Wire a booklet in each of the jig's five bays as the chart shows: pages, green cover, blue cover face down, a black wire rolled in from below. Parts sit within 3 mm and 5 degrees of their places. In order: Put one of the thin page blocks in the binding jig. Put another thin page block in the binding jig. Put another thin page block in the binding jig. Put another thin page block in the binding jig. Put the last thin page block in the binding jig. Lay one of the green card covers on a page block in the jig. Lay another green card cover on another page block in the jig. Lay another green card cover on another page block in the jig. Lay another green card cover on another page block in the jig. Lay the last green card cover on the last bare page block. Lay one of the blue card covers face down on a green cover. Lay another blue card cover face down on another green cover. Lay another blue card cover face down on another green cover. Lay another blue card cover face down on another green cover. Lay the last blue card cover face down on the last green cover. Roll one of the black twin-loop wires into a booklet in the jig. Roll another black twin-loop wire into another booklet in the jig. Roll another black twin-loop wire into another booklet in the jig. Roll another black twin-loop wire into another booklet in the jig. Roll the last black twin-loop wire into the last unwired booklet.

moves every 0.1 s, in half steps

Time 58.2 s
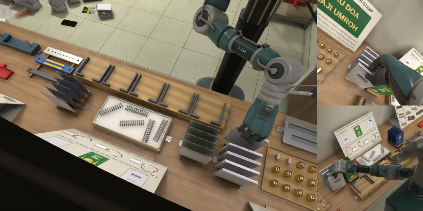C560 R574651310502600504463504407001t517540624i520557626m505555624r488553620l473551609e545622404

R505422536507474499500t504540476i499473487m500489495r501497499e464482496
R503444546512458499500e454482503
R502466552519442498500
R502482552522434500500t503539476i499471485m500489494
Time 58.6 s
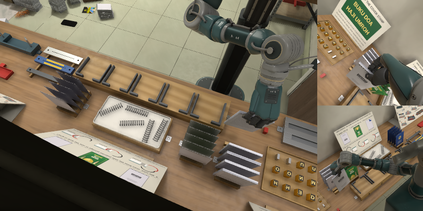C560 R574641321500599514497514401001t517541624i520558626m504555625r488553621l473551609e537619405

R501490549524434500500
R501500549527434504500
R501504549527434508500
R501506549526434510500
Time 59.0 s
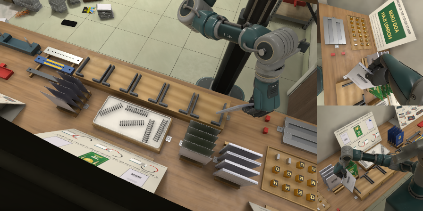C560 R573640332485595529543533416001t517541624i520558626m503555625r488553621l473551609e531614404

R501508549525436512500
R500512551524438518500
R500512551523436522500t502538477r500497499
R500514551520436523500e490472484
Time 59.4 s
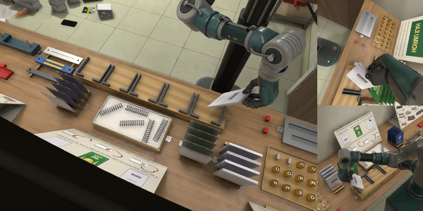C560 R572643343457585531570553451001t517541624i520558626m503555625r488553621l473551609e530610401

R498516550517438524500e477458483
R495520553516438527500e482466487
R495522553512438530500e493482492
R497524552508440530500
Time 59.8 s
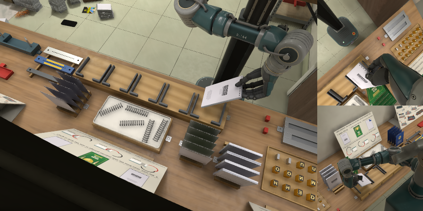C560 R569647353430570512570571491001t517541624i520558626m503555625r488553621l473551609e526604399

R495524553504440533500
R493528552501440534500
R491530551498440532500
R489532550493440532500
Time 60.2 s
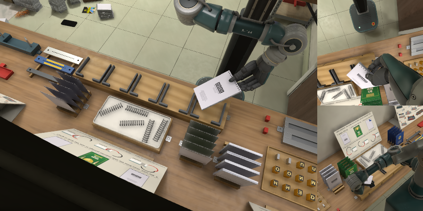C560 R566653363417551476547586519001t517541624i520558626m503555625r488553621l473551609e524603400

R488536548489440532500
R487540547485440531500t501538477
R487542545484440530500
R485546541480440528500
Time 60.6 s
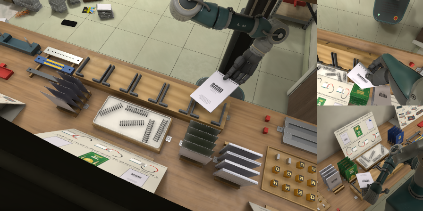C560 R563661371429526435515596522001t516541624i520558626m503555625r488553621l473551609e521603403

R483552536475440524500
R482560529475446519500
R484562524477454516500e482524538
R491552514484468510500e481534549
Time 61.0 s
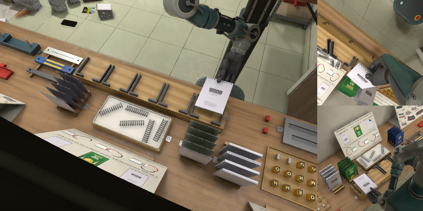C560 R560673375456505410495600507001t516541624i520558626m503555625r488553621l473551609e517606408

R497538507490482506500e486528542
R499518502496492503500t500538478i499470484e491512523
Re494502508
hold
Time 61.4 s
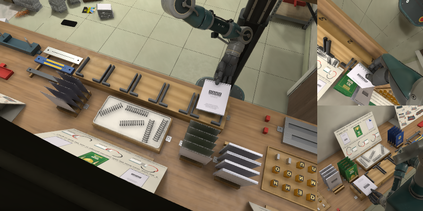C560 R560676375461502408493600505001t516540624i520557626m503555625r488553621l473551609e516609414

hold
R502506501501500503500
R502514501501502503500e504516515
R504524502502504505500e505528527
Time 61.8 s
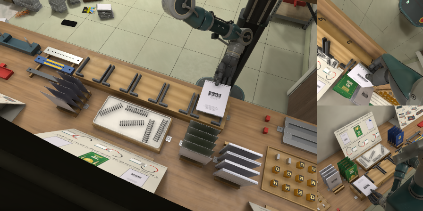C560 R559679375460502408492600506001t516540624i520557626m503555625r488553621l473551609e516611415

R502532501504506506500e509532528
R501532498e508526526
R500528496501502498500e501516521
R498518490499500493500
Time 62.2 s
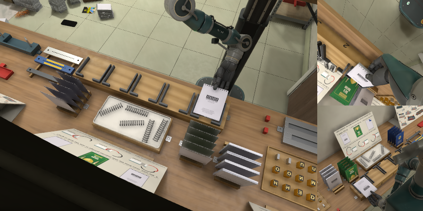C560 R559685375458504409492599508001t516540624i520557626m503555625r488553621l473551609e518617420

R497510488498500490500
R497504488499500493500
R499502493500500496500t499530485i499478490m501491496r500498499
Rt499511496i500493497m501497499r500499500
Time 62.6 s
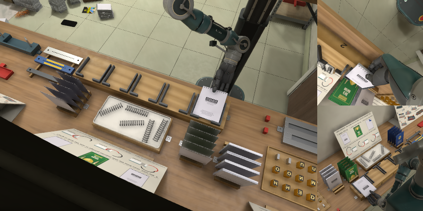C560 R558686373458505409496600507002t516539624i521557626m503555625r488554621l473551609e516616421

R502500496501500498500t501500500i500501500m500501500r500500499
Rt500499500i499502500m500501500r500501500l500501500
Rt500499500i499503500m499502500r500502500l499502500
Rt500499499i499503500m500503500r500503500l500503500
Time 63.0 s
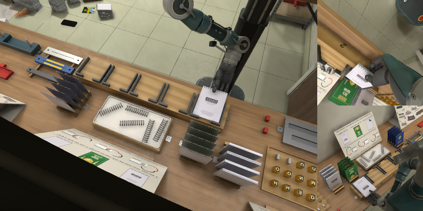C560 R558686372458505409497600507006t516536625i520559626m503557625r488555621l473552609e516616421

R502498501t500495499i500505500m500506500r500507500l500507500
Rt499493500r500507500l500512500
Rt499495500r500506500l500511500
Rl500509500
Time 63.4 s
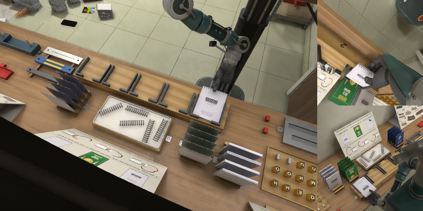C560 R558686372458505409497600507018t515531624i520564626m503563625r488563621l473565609e516616421

Rl500503500
Rm501501500
Rl500499500
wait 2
R505500507
R508500515
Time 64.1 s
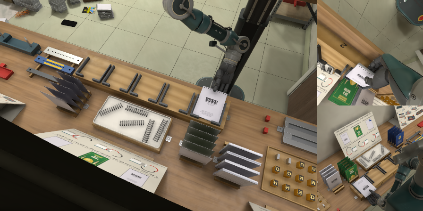C560 R558686373458505409497600507018t515531624i520564626m504564625r488564621l473566609e516616421

R513500528
R518496537
R520484541497504496500
R522470533495510491500t500501500i501498499m500498500r500498500l500498500
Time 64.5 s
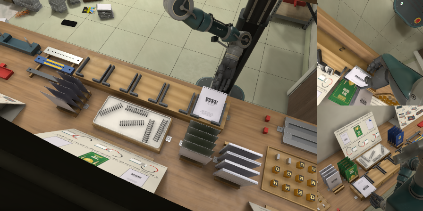C560 R561686379458506409497600507018t515531624i520564626m504564625r488564621l473566609e517618423

R523448507492524480500t500504499i500496499m500499500
R523432480486540469500t501515496i500491498m500497499
R523432460481550460500t500502500i500499500m500499500
R522438449480554455500t501512496i500495498m500496499e519508489
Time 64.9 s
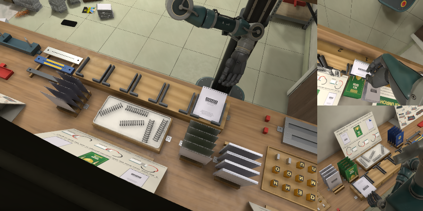C560 R565672378437509423520598495005t516540622i521557624m504561624r488562621l473564609e518620424

R520444439478556454500t499493502i500504501m500500501e524508483
R518450435478558454500e527512484
R519456433478556454500t499491503e532514484
R517458433478556454500e533512482
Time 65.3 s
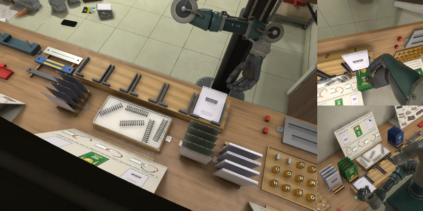C560 R568662365415526453544583465012t515534624i521561625m504561625r488562621l473564609e524622420

R514460429478556454500
R512462428478556454500
R510466427478556454500
R509468426478556454500
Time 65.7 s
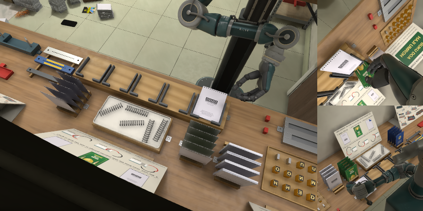C560 R570655350416551485547557433014t515532624i521561625m504561625r488562621l473564609e533625416

R507472426478554454500
R504474427477554456500
R502478426477556456500
R502480426478556454500
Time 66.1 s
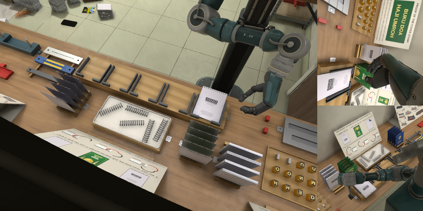C560 R571651335437577506528530409014t515532624i521561625m504561625r488562621l473564609e542626411

R500484425478556454500
R496488425477556456500e535494477
R494494424477556456500e533494478
R492500423477554456500e530492479
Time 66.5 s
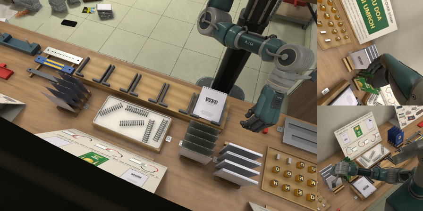C560 R572649320467594513498513401014t515532624i521561625m504561625r488562621l473564609e551625406

R492510423478550458500e510480474
R489518426481542466500e491470469
R488520441486528478500e491472473
R492516461492514489500e492478480
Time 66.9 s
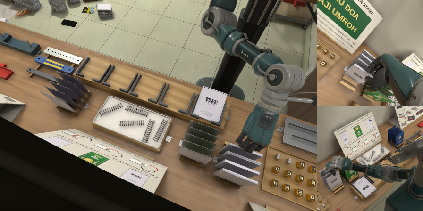C560 R570653302501600505464505407014t515532624i521561625m504561625r488562621l473564609e551620401

R498508481495506496500e494486488
hold
hold
hold
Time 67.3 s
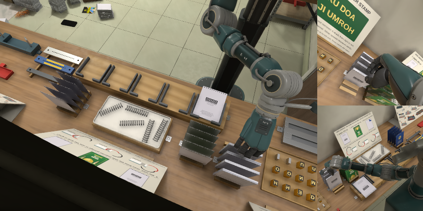C560 R570654300503600503462504408014t515532624i521561625m504561625r488562621l473564609e551619399

R501506503
R503514504
R503524504501500503500
R505532504
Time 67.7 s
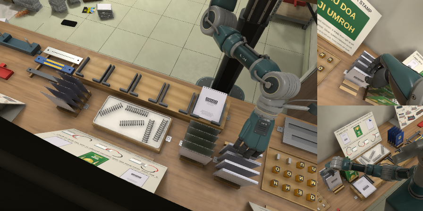C560 R570657300502600503462504408014t515532624i521561625m504561625r488562621l473564609e551620400

R507532508
R507526512
R506516512
R505512509
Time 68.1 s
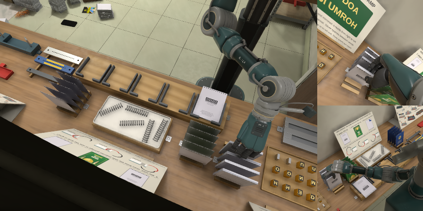C560 R570662302502600503462503408013t515532624i521561625m504560625r488562621l473564609e552622402

hold
Rm499501500
Rt500503500i500498500m500498500r500498501l500498500
Rt500505500i500496500m500495500r500496501l500496500
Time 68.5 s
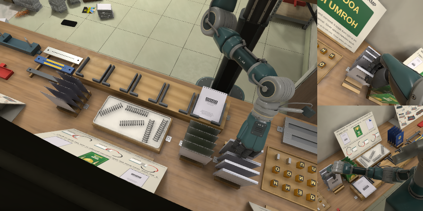C560 R571663302502600503462503408013t515533624i521561625m504560625r488561621l473564609e552622402

Rt500505500i500496500r500496500
Rt500505500i500496500m500495500r500494500l500496500
Rt501500500i500495500m500500499r500494500l500496500
Ri500495500r500495500l500496500
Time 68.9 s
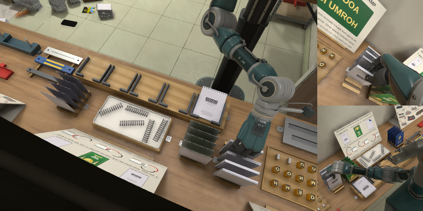C560 R571663302502600503462503408006t515536625i521556626m504556626r488556622l473559609e552622402

Rt501510497i500497499m500497499r500498499l500494500
Rt503529488i499490495m500492497r500496498
Rt506543477i499482490m501488495r501495498
Rt506544474i499478488m501488494r501494497
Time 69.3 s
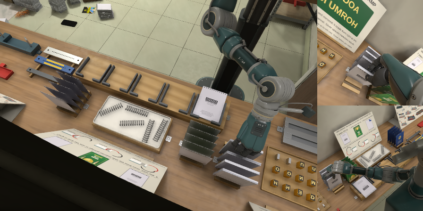C560 R571663302502600503462504408002t515538624i520555625m504555625r487555622l473553609e552622402

Rm501487494r501493497
Rt506542475
R503498504500502500500
hold
R502498501
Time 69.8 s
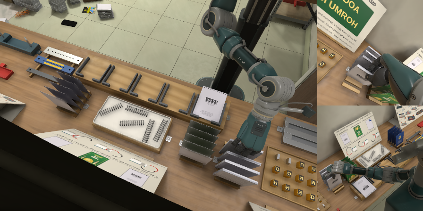C560 R571663302502600503462504408002t515538624i520555625m505555625r487555622l473553609e552622403

hold
R502488501
R504476502
R502450505
R503430512500500500500
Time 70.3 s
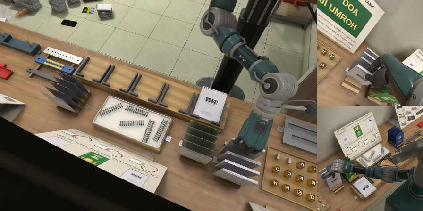C560 R571658303502600503462503408002t515538624i520555625m505555625r487555622l473553609e551622402

R501418529503490499500
R501422549507476499500t504540476i499475488m500487493
R495442562512458497500e447494514
R492466567517442497500e426482516
